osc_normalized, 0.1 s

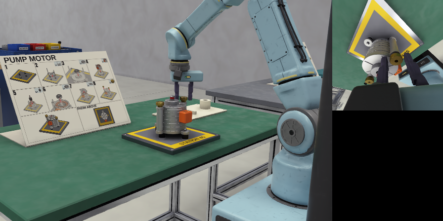R 531 -56 137, -1 0 -100, -63 -78 0, 33. Camera -304 899 382, 66 -71 -23, -73 -69 2

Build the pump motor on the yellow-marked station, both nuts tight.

[-0.019, 0.005, 0.000, 0.001, 0.001, 0.329, 0.09]
